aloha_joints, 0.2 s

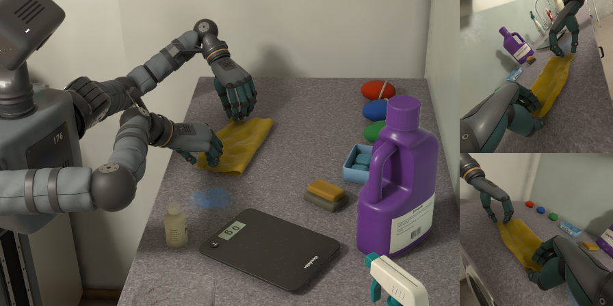R joints 93 -18 -91 100 -138 62 -84, 264 309 28, -7 40 -92, 74 64 22, 20, tips 15 29 124, 21 65 125, 4 63 125, -13 62 121, -27 64 109. L joints -37 59 80 77 106 -103 -65, 241 524 24, 20 -14 -97, -81 54 -24, 20, tips 15 -29 124, 21 -65 125, 4 -64 125, -13 -64 122, -28 -63 110. Torso joints 650. Camera 994 -954 879, -40 77 -50, 90 44 -5
[-0.653, 1.036, 1.402, 1.344, 1.855, -1.798, -1.132, 0.21, 0.015, -0.029, 0.124, 0.021, -0.065, 0.125, 0.004, -0.064, 0.125, -0.013, -0.064, 0.122, -0.028, -0.063, 0.110, 1.617, -0.314, -1.597, 1.748, -2.402, 1.088, -1.468, 0.21, 0.015, 0.029, 0.124, 0.021, 0.065, 0.125, 0.004, 0.063, 0.125, -0.013, 0.062, 0.121, -0.027, 0.064, 0.109, 0.650]

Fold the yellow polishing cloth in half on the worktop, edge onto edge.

[-0.670, 1.035, 1.415, 1.342, 1.863, -1.800, -1.135, 0.21, 0.015, -0.029, 0.124, 0.021, -0.065, 0.126, 0.004, -0.064, 0.125, -0.013, -0.064, 0.122, -0.028, -0.067, 0.109, 1.620, -0.312, -1.594, 1.763, -2.403, 1.098, -1.459, 0.21, 0.015, 0.029, 0.124, 0.021, 0.065, 0.125, 0.004, 0.065, 0.125, -0.013, 0.065, 0.121, -0.028, 0.067, 0.110, 0.650]
